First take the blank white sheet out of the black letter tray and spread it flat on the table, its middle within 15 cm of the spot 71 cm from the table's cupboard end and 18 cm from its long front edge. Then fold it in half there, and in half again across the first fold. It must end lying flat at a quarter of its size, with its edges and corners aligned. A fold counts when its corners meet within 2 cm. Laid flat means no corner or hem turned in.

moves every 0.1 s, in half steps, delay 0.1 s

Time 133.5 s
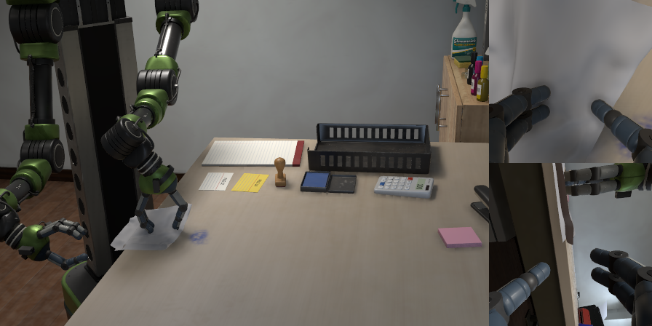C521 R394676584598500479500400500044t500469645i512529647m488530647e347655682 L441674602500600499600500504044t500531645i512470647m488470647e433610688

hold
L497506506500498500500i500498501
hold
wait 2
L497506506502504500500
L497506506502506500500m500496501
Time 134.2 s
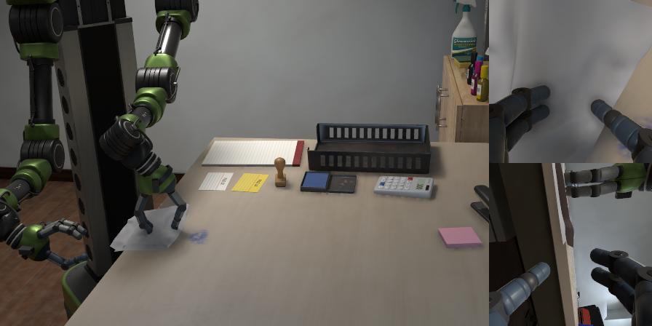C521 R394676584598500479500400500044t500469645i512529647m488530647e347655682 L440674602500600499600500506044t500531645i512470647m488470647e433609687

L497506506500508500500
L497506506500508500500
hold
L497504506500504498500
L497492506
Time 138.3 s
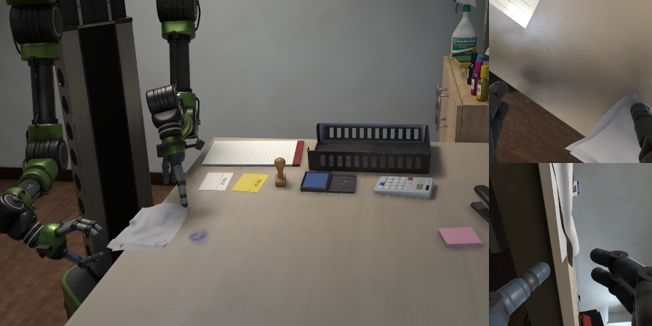C521 R405677586598500479500400500044t500469645i512529647m488530647e350655684 L446669640498600505535505406126t500575645i512426646m488426647e442651731

R555498496 L498530500
R541498495 L500524502
R527498497 L500514502
hold
hold
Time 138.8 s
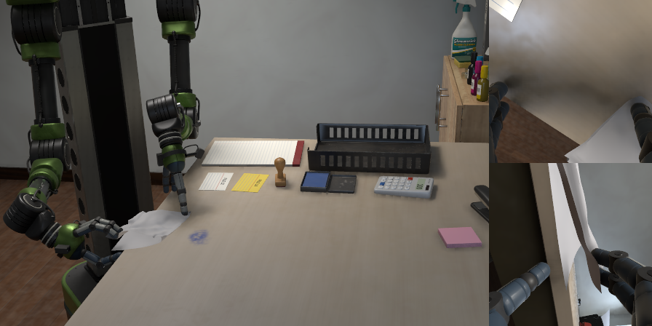C521 R415677585598500479500400500044t500469645i512529647m488530647e352655683 L446674640499600503535503406126t500575645i512426646m488426647e442652734

hold
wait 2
Rt500504500i500495500m500495500
Rt500505500m500494499
Rt500505500i500494500m500494500
Rt500505500i500494500m500494500
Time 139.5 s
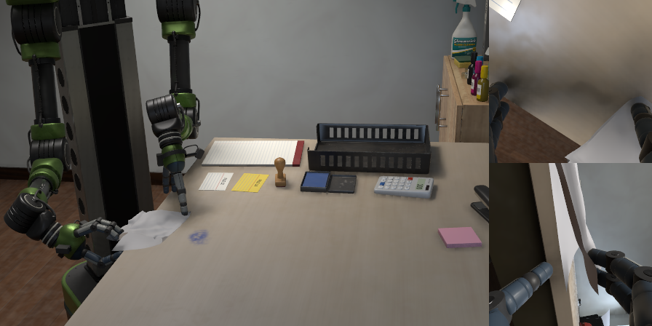C521 R415677585598500479500400500036t500473645i512526647m488525647e352655683 L446674640499600502535502406126t500576645i512426646m488426647e442652735

Rt500505500i500494500m500495500
Rt500505500i500494500m500494500
Rt500505500i500494500m500494500 Lt500499501
Rt500505500i500494500m500495500
Rt500505500i500494500m500494500
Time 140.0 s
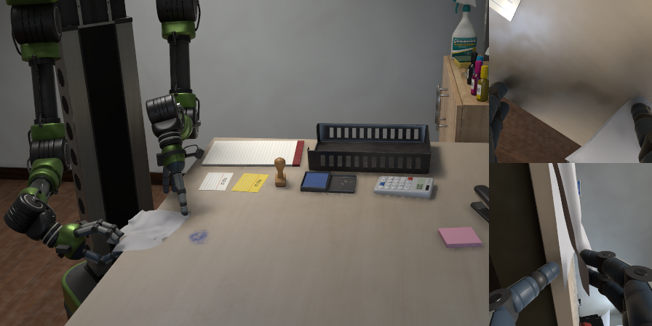C521 R415677585598500479500400500020t500480645i512517647m488517647e352655683 L446674640499600502535502406126t500576645i512426646m488426647e442652735

Rt500505500i500494500m500494500 Lt500498500
Rt500505500i500494500m500494500
Rt500505500i500494499m500494499
Rt500505500i500494499m500494499
Rt500505500i500494500m500495500 Lt500498501
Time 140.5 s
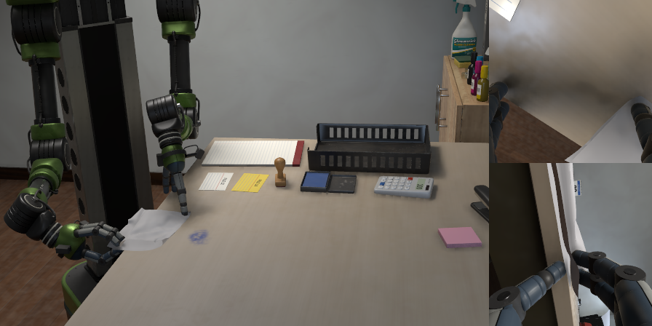C521 R415677585598500479500400500004t500488645i512508647m488509647e352655683 L446674640499600502535502406126t500575645i512426646m488426647e442652735

Rt500505500i500495500m500496500
Rt500505500i500495500m500495500
Rt500506500i500495500m500494500
Rt500503499i500497499m500498499
Rt500510496i500492497m500493497
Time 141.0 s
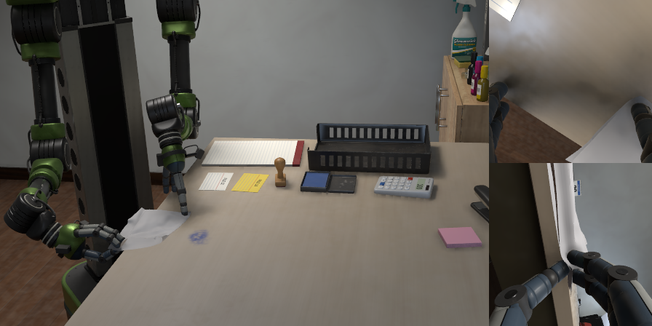C521 R415677585598500479500400500000t500491647i512505648m488505648e352655683 L446674640499600502535503406126t500576645i512426646m488426647e442652735

Rt500516492i500487493m500488494 Lt500497502
Rt500519490i500484492m500485493
hold
Rt500518491
hold
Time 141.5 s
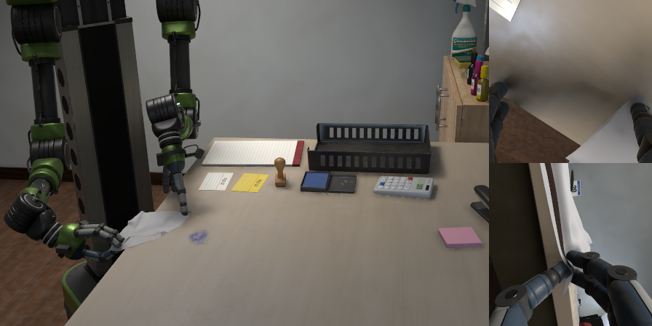C521 R415677585598500479500400500000t500493646i512504648m488504647e352655683 L446674640499600502535502406126t500575646i512426646m488426647e442652735

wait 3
R500500500
hold
hold
Lt500498500
hold
hold
Lt500497501
R500496502498500502500
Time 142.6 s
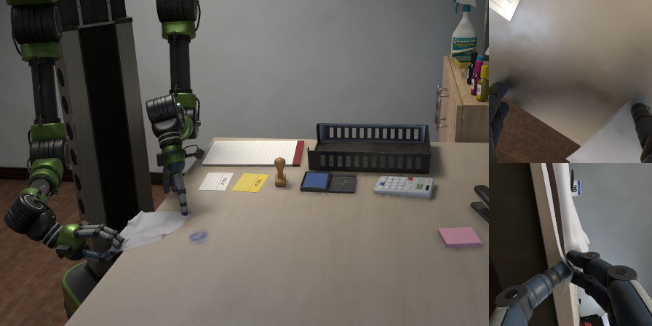C521 R415677585598500479500400500000t500492646i512504648m488504647e352655682 L446674640499600502535502406126t500575645i512426646m488426647e442652735

R500492502492500501500 L500506504
R500488502488500503500
R500486504481500504500
R500484504477500505500 Lt500497502
R502480504473500507500
